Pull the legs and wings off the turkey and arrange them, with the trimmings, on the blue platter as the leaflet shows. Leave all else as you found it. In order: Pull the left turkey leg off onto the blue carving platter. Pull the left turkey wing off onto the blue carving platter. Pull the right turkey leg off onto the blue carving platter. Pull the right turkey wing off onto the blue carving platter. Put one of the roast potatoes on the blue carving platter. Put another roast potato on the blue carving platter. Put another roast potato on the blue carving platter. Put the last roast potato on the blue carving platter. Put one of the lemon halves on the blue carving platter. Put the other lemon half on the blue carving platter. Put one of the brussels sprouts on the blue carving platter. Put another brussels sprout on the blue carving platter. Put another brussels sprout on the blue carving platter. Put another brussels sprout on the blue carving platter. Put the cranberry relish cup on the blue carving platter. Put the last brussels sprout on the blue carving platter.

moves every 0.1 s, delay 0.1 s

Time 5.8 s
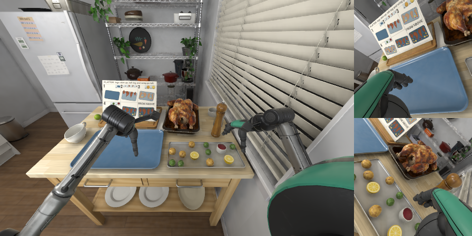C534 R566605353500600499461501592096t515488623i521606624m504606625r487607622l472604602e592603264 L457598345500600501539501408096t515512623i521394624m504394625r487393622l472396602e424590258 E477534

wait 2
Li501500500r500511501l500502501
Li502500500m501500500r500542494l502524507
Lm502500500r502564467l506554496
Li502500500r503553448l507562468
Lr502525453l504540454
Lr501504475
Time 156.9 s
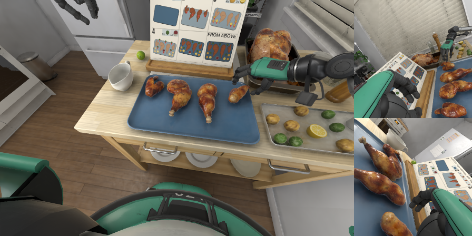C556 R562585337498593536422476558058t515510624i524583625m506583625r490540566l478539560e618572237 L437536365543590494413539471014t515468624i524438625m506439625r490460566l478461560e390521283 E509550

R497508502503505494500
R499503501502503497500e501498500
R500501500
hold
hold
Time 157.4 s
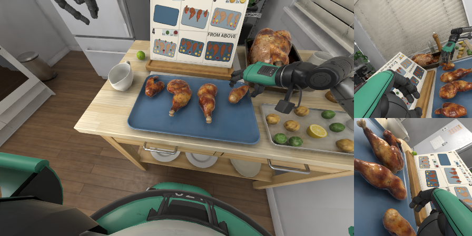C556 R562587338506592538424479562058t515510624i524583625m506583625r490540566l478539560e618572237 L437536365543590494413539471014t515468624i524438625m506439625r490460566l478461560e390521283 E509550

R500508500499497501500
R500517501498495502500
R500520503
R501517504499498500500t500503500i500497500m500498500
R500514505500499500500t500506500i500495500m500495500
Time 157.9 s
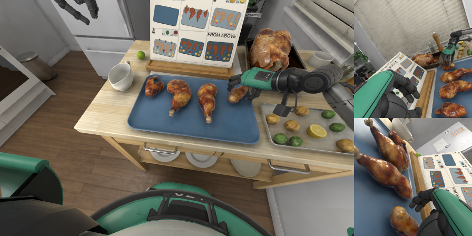C556 R562594339502593537422479559058t515510624i524583625m506583625r490540566l478539560e617573236 L436536365543590494413539471014t515468624i524438625m506439625r490460566l478461560e390521283 E509550

R500512505i500495500
R500508502t499505500i500495500m500495500
Rt499504500i500495500m500495500
Rt500504500i500495500
Rt500504500i500501500m500496500
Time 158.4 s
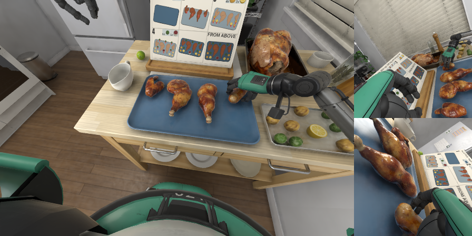C556 R562598340502593537421479558044t515517624i524576625m506576625r490540566l478539560e616575236 L436536364543590494413539471014t515468624i524438625m506439625r490460566l479461560e390521283 E509550

Rt500504500i500502500m500496500
Rt500504500m500496500
Rt500504500m500496500
Rt500504500m500501500
Rt500504500
Rt500502500i500498500m500498500l501500499
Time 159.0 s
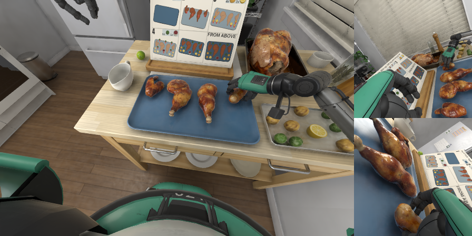C556 R562598340502593537421479558037t515523624i524577625m506573625r490540566l478539560e616575237 L436536365543590494413539471014t515468624i524438625m506439625r490460566l478461560e390521283 E509550

Rt500502499i499497500m500495499r500500498l501500497
Rt500503499i499496500m500494499r500500497
Rt500504499
Rr500500497l500500498
Rl500501498
R500500500t500505499r500501498
R500500500500499500500r500501498l500501498
R501500500500497500500
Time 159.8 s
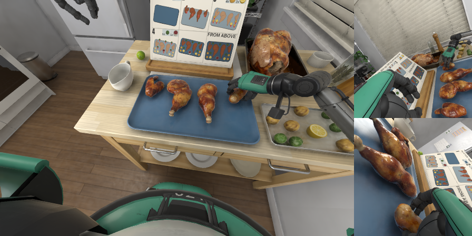C556 R562598340502593537421479558035t515523624i523575625m506571625r490540561l479540555e616575237 L437536365543590494413539471014t515468624i524438625m506439625r490460566l478461560e390521283 E509550

R501499500500493500500
R502499500500488500500r499501499
R503499499500484500500
R503499499500482500500
R503499500499481500500
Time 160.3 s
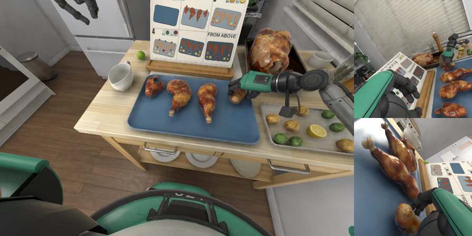C556 R562598340494593537410479539034t515523624i523575626m506571625r490541559l478540554e616574239 L437536365543590494413539471014t515468624i524438625m506439625r490460566l478461560e390521283 E509550

R502499500499481500500
R502500500500481500500
R503500500500481499500
R503499500500482499500
R502499500500487500500
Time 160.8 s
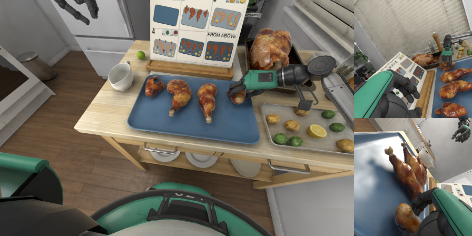C556 R563598340483593533403479510034t515523624i523575626m506571625r490541559l478540554e614574245 L436536365543590494413539471014t515468624i524438625m506439625r490460566l478461560e390521283 E509550

R501499500500492500500t500504500i501499500m500498500
R500499500500496500500t500501500i500499500m500499500
Rt500499500i500501500m500501500
Rt500499500i499502500m500502500
Rt500498500i500503500m500503500
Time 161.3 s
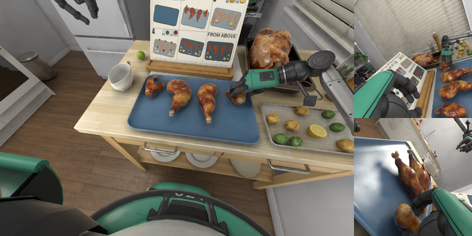C556 R563598340479593531402479499036t515522624i523575626m506571625r490541559l478540554e612574249 L436536364543590494413539471014t515468624i524438625m506439625r490460566l478461560e390521283 E509550

Rt500498500i500503500m500503500
Rt500494500i500505500m500507500r500500501l500500501
Rt500490500i500507500m500510500r500500502l500499502
Ri500505500r500500503l500499504
Ri500502500r500501503l501499504
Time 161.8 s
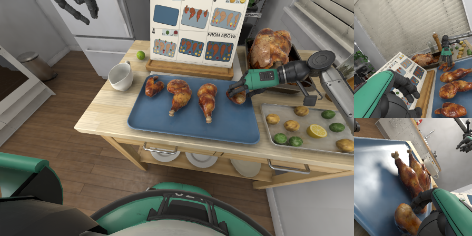C556 R563597340480593531402479499052t515515624i523582626m506580625r490541561l478540555e612574249 L436536365543590494413539471014t515468624i524438625m506439625r490460566l478461560e390521283 E509550

Rr500500503l501500503
hold
R501499499r500500502l500500501
R502493497r500500501
R503486495r500499501
R504480494r500499501
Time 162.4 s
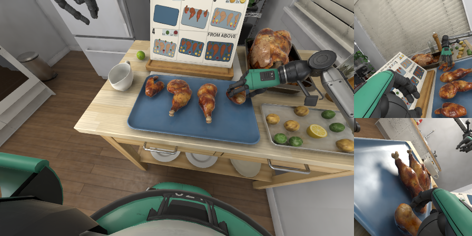C556 R564597340480593531402479499057t515511624i523583626m506583625r490541565l478539559e612574249 L437536364543590494413539471014t515468624i524438625m506439625r490460566l478461560e390521283 E509550

R504477492
R503472491
R501467489
R500460487
R499457485
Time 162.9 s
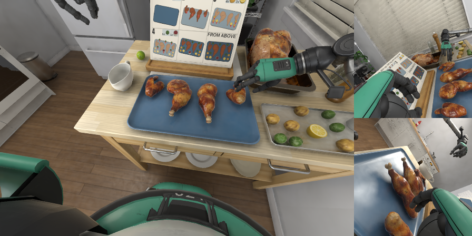C556 R565584335480593531402479500057t515511624i523583626m506583625r490540566l478539559e616570248 L436536364543590494413539471014t515468624i524438625m506439625r490460566l478461560e390521283 E509550

R498465488
R499477492
R499488496
hold
R500500500
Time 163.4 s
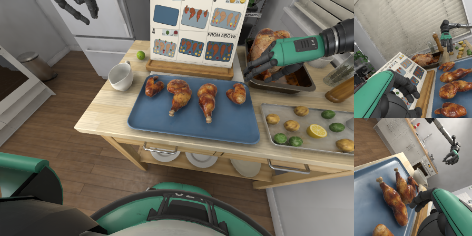C556 R565568330480593531402479500057t515511624i523583626m506583625r490540566l478539559e618565248 L437536365543590494413539471014t515468624i524438625m506439625r490460566l479461560e390521283 E509550

hold
E498500
E481499
E454498
E426497
E415496
